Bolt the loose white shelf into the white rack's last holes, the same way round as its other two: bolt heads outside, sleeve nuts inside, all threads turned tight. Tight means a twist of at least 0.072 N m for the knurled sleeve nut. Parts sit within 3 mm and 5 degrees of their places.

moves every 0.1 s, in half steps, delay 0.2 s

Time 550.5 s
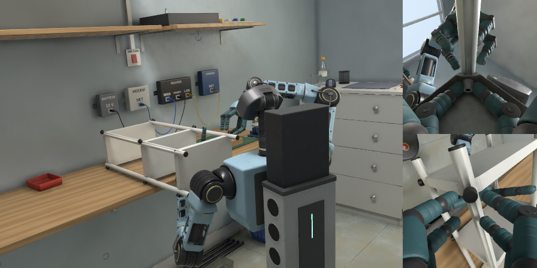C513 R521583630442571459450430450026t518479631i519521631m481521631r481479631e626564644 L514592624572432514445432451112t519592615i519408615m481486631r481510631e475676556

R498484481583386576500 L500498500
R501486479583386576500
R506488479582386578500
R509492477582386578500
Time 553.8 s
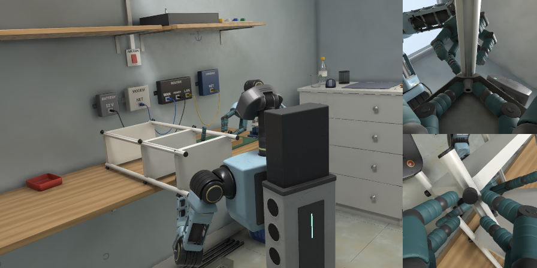C513 R522585630445573460421438495025t518480631i519521631m481520631r481480631e602600668 L514592624572432513445432451112t519592615i519408615m481486631r481510631e475676557

Rt500505500i500495500m500495500r500506500
R502498499496504495500t500505500i500495500m500495500r500506500
R506502498477532478500t500505500i500495500m500495500
R512506495453564456500t500502499i500496498m500496498r500504498
R518508493434592438500t500507497i500487495m500489495r500511495
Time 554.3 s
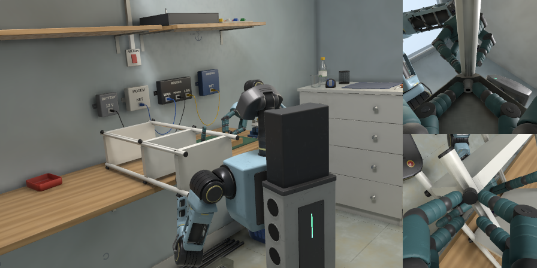C513 R522585630445574460421439497015t518485631i519516631m481515631r481487631e602600668 L514592624572432513445432451112t519592615i519408615m481486631r481510631e475676557

R520506489423606428500t500512494i500480490m500482491r500518490
R520504486421610425500t500514493i500478489m500482491r500518490
R517502483419612424500t500515494i500478490e532466489
R516498482419612424500i500478490r500514493e533462486
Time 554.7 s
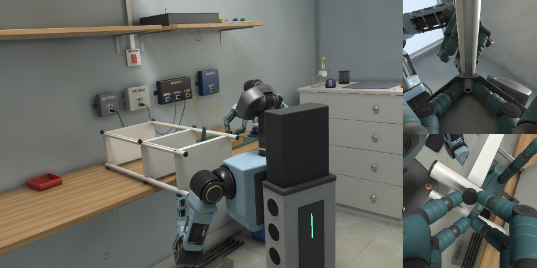C513 R525586630450576459418473550012t518486630i519514631m481506628r481495628e606596667 L514591624572432513445432451112t519592615i519408615m481486631r481510631e475676557

R512494480419612424500
R509492480418612425500
R505488478418612425500
R502486480418612425500
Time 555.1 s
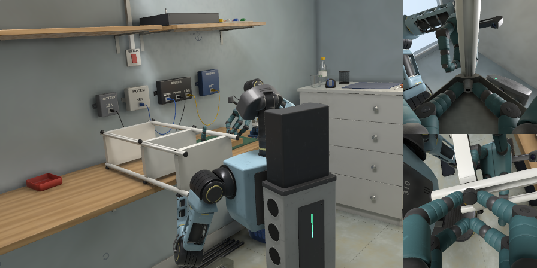C513 R527586627454576454462530587011t518487631i519514631m481506628r481495628e611590665 L514591624572432513445432451112t519592615i519408615m481486631r481510631e475676557

R498484481419612424500
R493484485418612422500e524468483
R490484488418612422500e525466480
R487484490418612425500e526466478
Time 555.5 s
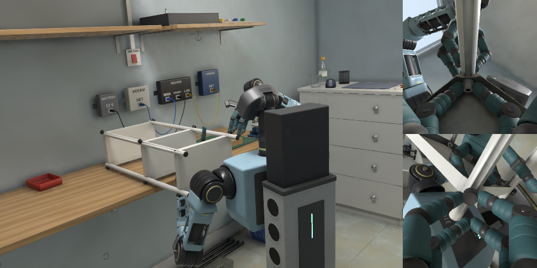C513 R527584623454572448540569560011t518487630i519514631m481506628r481495628e615586663 L514591624572432513445432451112t519592615i519408615m481486631r481510631e475676557

R485484494418612425500e525466477
R483486498419614424500
R481488502419612424500
R482490507419612424500
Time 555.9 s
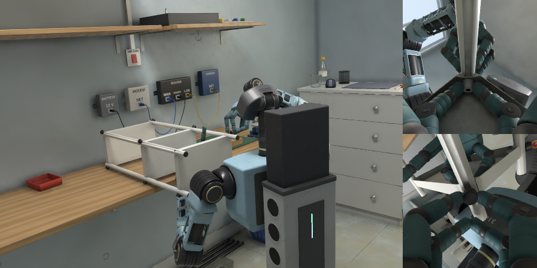C513 R524581622450567445583556493011t518487630i519514631m481506628r481495628e619581659 L514591624572432513445432451112t519592615i519408615m481486631r481510631e475676557

R483494511418612425500
R486496514418614425500
R487502516419614424500
R488504517419612424500e518460465
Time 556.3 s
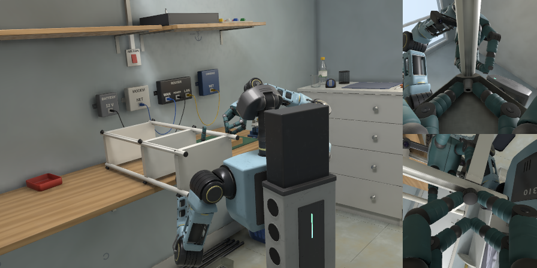C513 R522580624445565448576512436011t518487630i519515631m481506628r481495628e622576656 L514591624572432514445432451112t519592615i519408615m481486631r481510631e475676557

R491506518419612424500
R496510517418612425500
R501512517418614425500
R507514515418614425500
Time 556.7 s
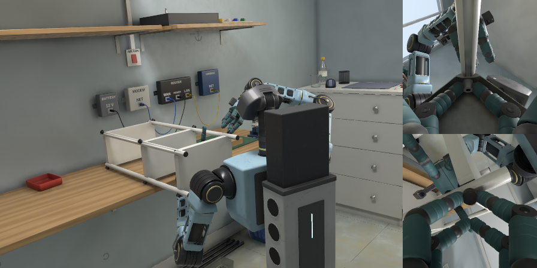C513 R520581627441567454512451414011t518487631i519514631m481506628r481495628e624570650 L514591624572432514445432451112t519592615i519408615m481486631r481510631e475676557

R509514514419612424500
R512514508419612424500e506458454
R514512507422606427500e503460453
R513508503443580446500
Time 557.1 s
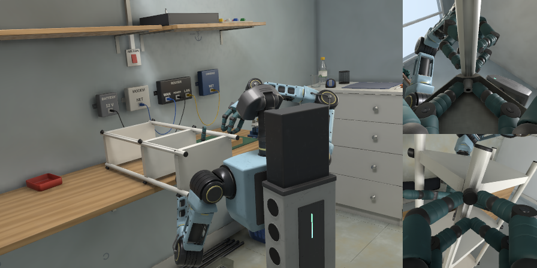C513 R521584630443571459445429455011t518487631i519514631m481506628r481495628e626565645 L514591625572432513445432451112t519592615i519408615m481486631r481510631e475676557

hold
hold
hold
hold
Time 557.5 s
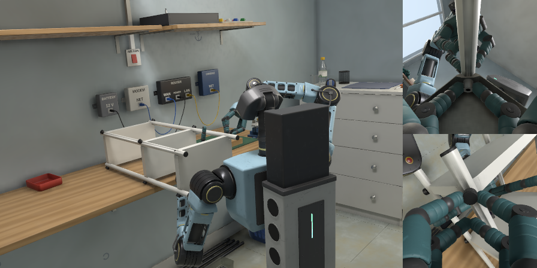C513 R522585630445574460421439495011t518487631i519514631m481506628r481495628e626561640 L514591624572432513445432451112t519592615i519408615m481486631r481510631e475676557

hold
R502498499500500500500t501510496i499483493m500489495r500511495
Rt500504499i500494498m500496499r500504499
Rt500499500i500501500m500501500r500499500
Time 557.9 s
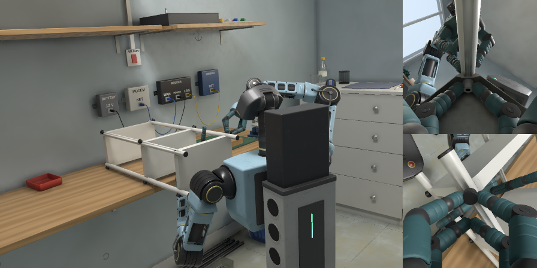C513 R522585630445574460421439496012t518487631i519515631m481506628r481495628e626561640 L514591624572432513445432451112t519592615i519408615m481486631r481510631e475676557

Rt500497500i500503500m500503500r500497500
Rt500495500i500505500m500505500r500495500
Rt500493500i500506499m500509501r500490501
Rt500496500i500503500m500510502r500489502
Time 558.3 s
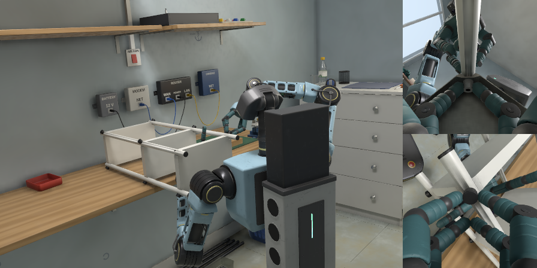C513 R522585630445574460421439496018t518483631i519518631m481509628r481492629e626561640 L514591624572432513445432451112t519592615i519408615m481486631r481510631e475676557

Rm500508502r500491502
R499500498504496505500m500506501r500494501
R496494498523468522500m500503501
R493488498547434544500
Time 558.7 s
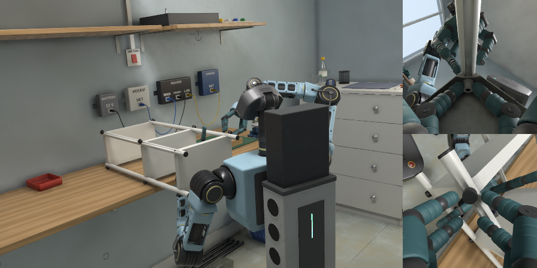C513 R522585630445573460421438495025t518479631i519521631m481519630r481481631e626561640 L514592624572432513445432451112t519592615i519408615m481486631r481510631e475676557

R491482495566408562500
R490482490577394572500m500501500
R493482485579390575500r500499500
R496484483581390576500e490536539
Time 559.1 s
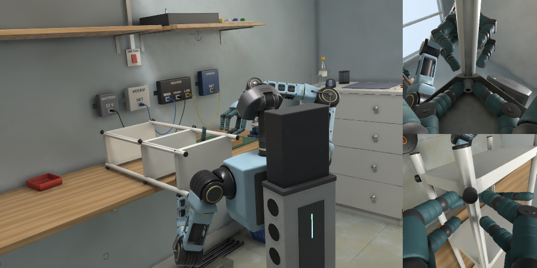C513 R521583630442570458450429450025t518479631i519521631m481520631r481480631e626565645 L514592625572432514445432451112t519592615i519408615m481486631r481510631e475676557

R499486480581390576500
R503486479582388578500
R506490479582388578500
R509492480582388578500
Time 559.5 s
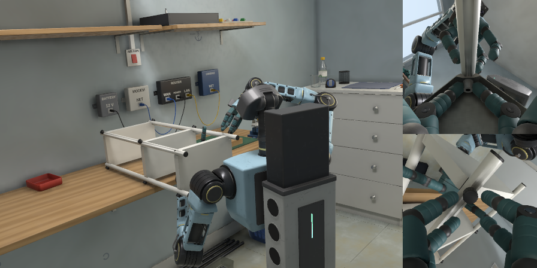C513 R521580627442566453526460412025t518479631i519521631m481521631r481479631e624571651 L514591624572432514445432451112t519592615i519408615m481486631r481510631e475676557

R512496480581388576500
R516500482582388575500e482532528
R519504485582388575500e482530525
R520506486581388576500e481530524
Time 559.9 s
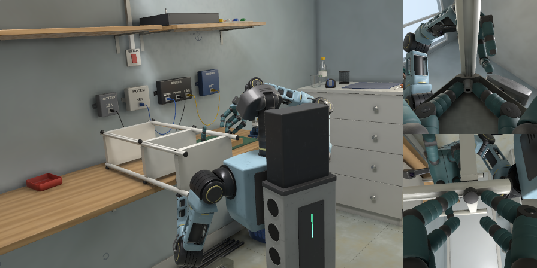C513 R522580624445565448574509433025t518479631i519521631m481521631r481479631e621576656 L514592625572432514445432451112t519592615i519408615m481486631r481510631e475676557

R521508491581388576500e478532523
R519510495581388576500e478534523
R518514500581388576500e477532522
R517516504581388576500
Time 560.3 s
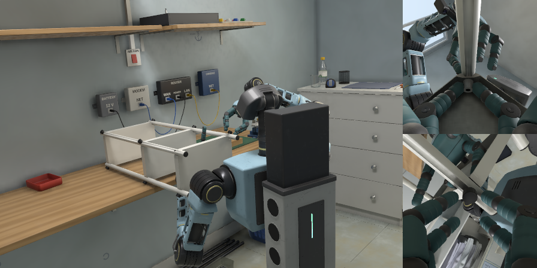C513 R525581623450568446581558498025t518479631i519521631m481521631r481479631e619581660 L514592625572432514445432451112t519592615i519408615m481486631r481510631e475676557

R514516507582386575500
R509516511582388575500
R506514513582388575500
R503512516581388576500e474532516
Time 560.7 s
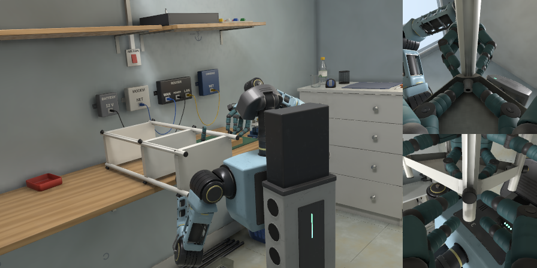C513 R527584624454572448535568564025t518479631i519521631m481521631r481479631e615586663 L514591624572432514445432451112t519592615i519408615m481486631r481510631e475676557

R498510517582388575500e473530514
R494508518582388575500e475530513
R491506518582388575500e472530513
R488502517582386575500e472534513
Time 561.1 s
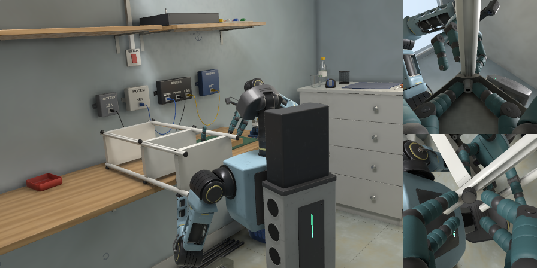C513 R527586627454576454466533588025t518479631i519521631m481521631r481479631e611591666 L514592624572432514445432451112t519592615i519408615m481486631r481510631e475676557

R486498514582386575500e470532511
R482496512581388576500e469532510
R479494506581388576500
R478494502578394573500
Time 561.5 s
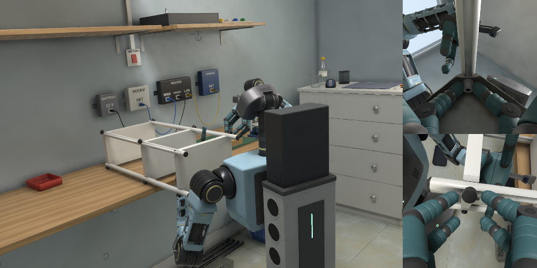C513 R525586630449576459417469546025t518479631i519521631m481521631r481479631e606596667 L514592624572432514445432451112t519592615i519408615m481486631r481510631e475676557

R484494500559420553500
hold
R496498498516480513500
hold
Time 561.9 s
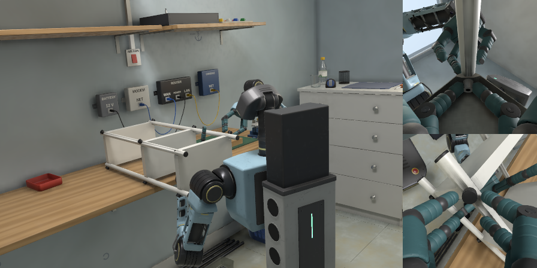C513 R522585630446574460420440497025t518479631i519521631m481521631r481479631e602600668 L514592624572432513445432451112t519592615i519408615m481486631r481510631e475676557

hold
hold
Rt500505500i500494499m500495500r500505500
R503500497498502501500i500494499m500491500r500509500
Ri500495500m500496500r500504500
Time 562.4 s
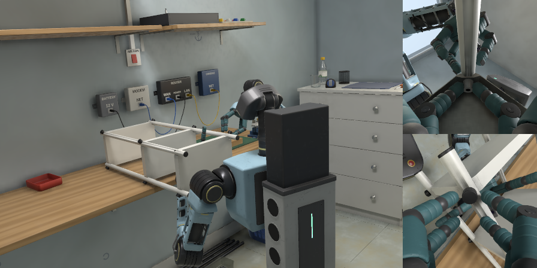C513 R522585630445574460421439495021t518482631i519519631m481519631r481481631e601600668 L514592624572432513445432451112t519592615i519408615m481486631r481510631e475676557

R504500499496506498500t500505500i500496500m500496500r500504500
R507502499475532479500i500501500m500496500r500503500
R512506495452564457500t500504498i500492497m500492497r500507497
R516508492434592438500t500509496i500483493m500485494r500515494
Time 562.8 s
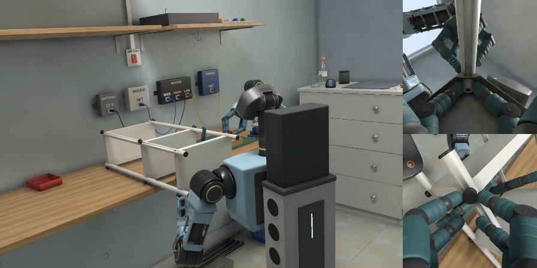C513 R523585630445574460419442505015t518486631i519517631m481513631r481487631e602600668 L514592624572432513445432451112t519592615i519408615m481486631r481510631e475676557

R520506489423604428500t501512494i500476489m500481490r500519490e534464491
R520504486421610425500i500479490r500515492
R517500483418612425500t501514494i500478490m500486493r500514493
R515496480418612425500t500514494
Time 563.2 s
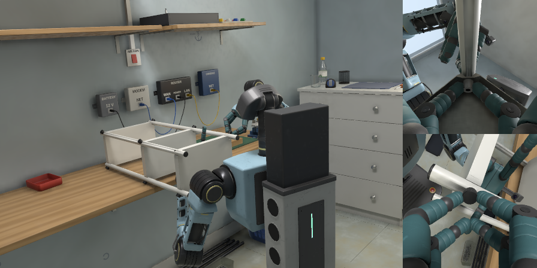C513 R526587629451576458425487564012t519486630i519514630m481505628r481494627e607596667 L514592625572432513445432451112t519592615i519408615m481486631r481510631e475676557

R513494479417612424500
R508490478417612424500
R505488478417612424500e527468486
R502486480418612425500e530466483
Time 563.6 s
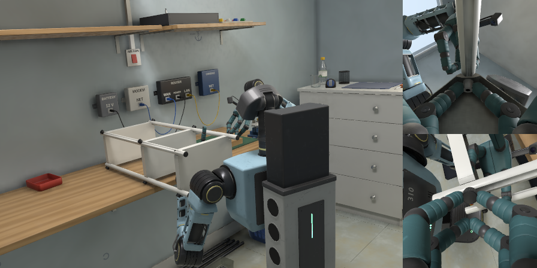C513 R527586626454575453471537588011t518486630i519514630m481505628r481494628e611591666 L514591624572432513445432451112t519592615i519408615m481486631r481510631e475676557

R498484481418610425500e527466483
R493484485418610425500e524470483
R490482488417610424500e523468481
R485484491417612424500
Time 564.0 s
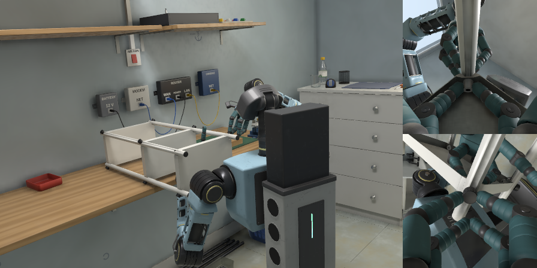C513 R527584623454571447547571553011t518486630i519514630m481505628r481494628e615586663 L514591624572432513445432451112t519592615i519408615m481486631r481510631e475676557

R483484496417612424500
R482486500418612425500
R483488504418612425500 L500500500
R482490507418612425500
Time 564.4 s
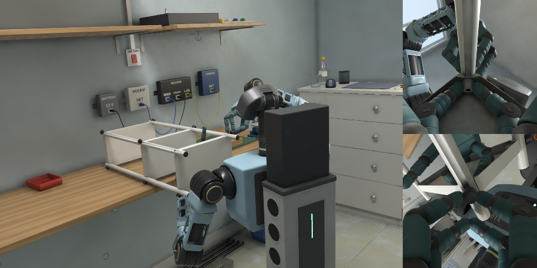C513 R524581622450567445583556492011t518486630i519514630m481505628r481494628e619581660 L514591624572432513445432451112t519592615i519408615m481486631r481510631e475676557

R483494511418612425500
R486498514417612424500e521462469
R487502516417612424500
R491504518417612424500
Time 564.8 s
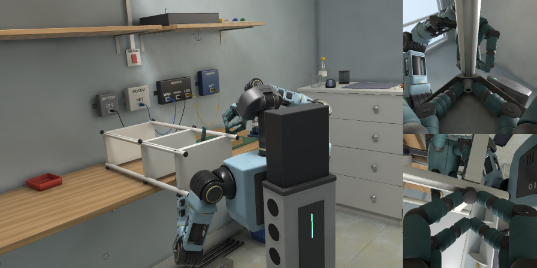C513 R521580624443564449565498424011t518486630i519514630m481505628r481494628e622577656 L514591624572432513445432451112t519592615i519408615m481486631r481510631e475676557

R494508518419612424500
R497510518419612424500
R501512517418612425500
R507514515418612425500e511460457
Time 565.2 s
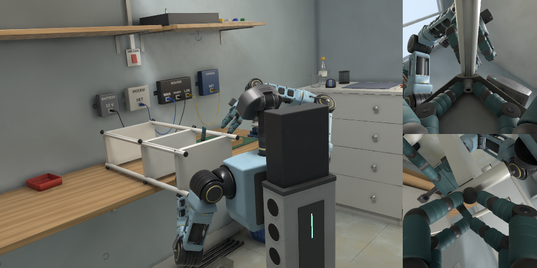C513 R520581627440566454512451414011t518487630i519514631m481505628r481494628e625571651 L514591625572432514445432451112t519592615i519408615m481486631r481510631e475676557

R510514512418612425500e509458454
R513514510417610424500e508458452
R515514506422606427500
R513510503443578446500
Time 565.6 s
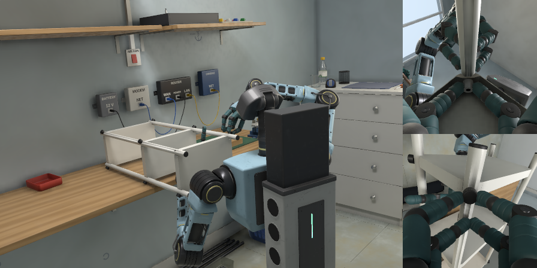C513 R521584630442570459445429456011t518487630i519514631m481505628r481494628e626565644 L514592625572432513445432451112t519592615i519408615m481486631r481510631e475676557

R508504501466548468500
hold
hold
hold
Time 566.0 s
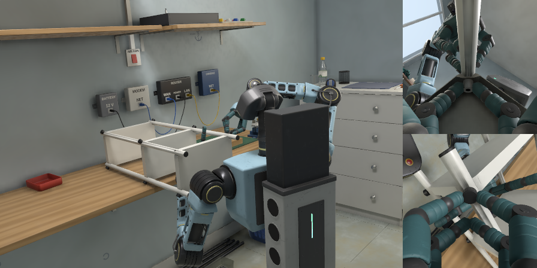C513 R522585630445573460421438496011t518487630i519514631m481505628r481494628e627561640 L514592625572432513445432451112t519592615i519408615m481486631r481510631e475676557

hold
Rt500510496i500483493m500490495r500510495
Rt500503499i500494498m500497499r500503499
Rt500499500i500501500m500501500r500499500
Rt500497500i500503500m500503500r500497500
Rt500495500i500505500m500505500r500495500
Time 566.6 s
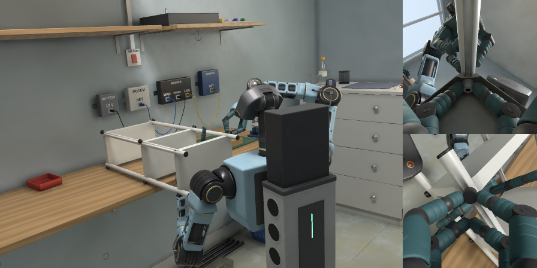C513 R522585630445573460421439497013t518486630i519515631m481506628r481494628e627561640 L514591625572432513445432451112t519592615i519408615m481486631r481510631e475676557

Rt500494500i500506499m500510501r500491501
R500500497t500496500i500504500m500510502r500490502
Ri500502500m500509502r500491502
R500498497505494503500r500494502
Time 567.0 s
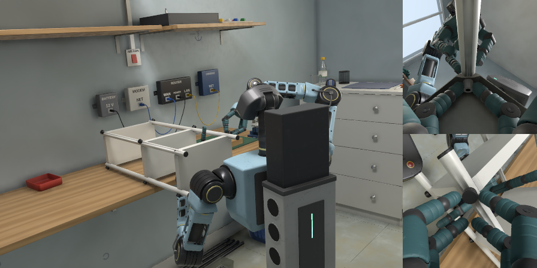C513 R522585630445573460421439497024t518480631i519520631m481513629r481487629e627561640 L514592625572432513445432451112t519592615i519408615m481486631r481510631e475676557

R497492497525466521500m500504501
R495486497548434543500t500500501r500498501
R491482495566408562500
R490482490577396572500
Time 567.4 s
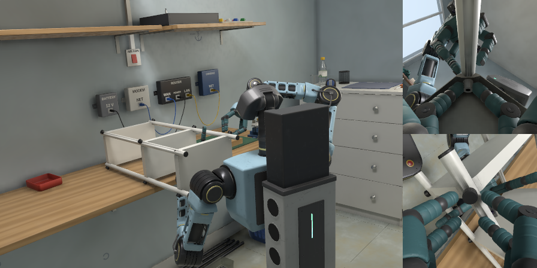C513 R522585630444573460425436488026t518479630i519521631m481520631r481480631e626562642 L514592625572432513445432451112t519592615i519408615m481486631r481510631e475676557

R491482486581392576500
R494484484582390578500
R499486480582388578500e489536537
R502488480583388576500
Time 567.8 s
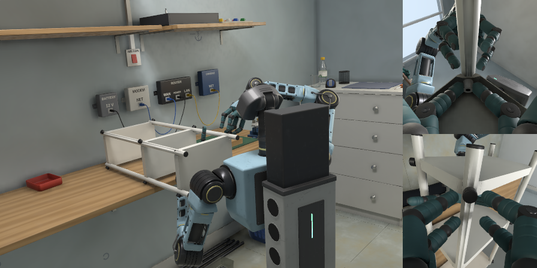C513 R521582629441568457473433431026t518479631i519521631m481520631r481480631e626568649 L514592625572432514445432451112t519592615i519408615m481486631r481510631e475676557

R506490479582388575500
R511492478582388575500
R515496480581388576500
R516500482582388578500
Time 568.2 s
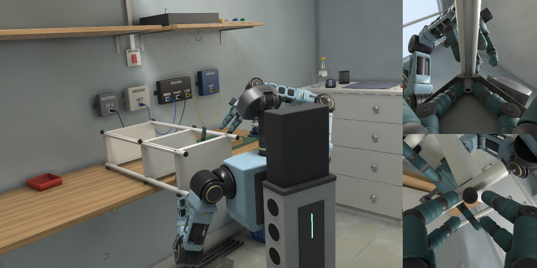C513 R521580626442565451542473413026t518479631i519521631m481521631r481480631e623574654 L514592625572432514445432451112t519592615i519408615m481486631r481510631e475676557

R519504485582388578500e482534525
R518506488582388578500
R519510492582390575500
R519510495582388575500
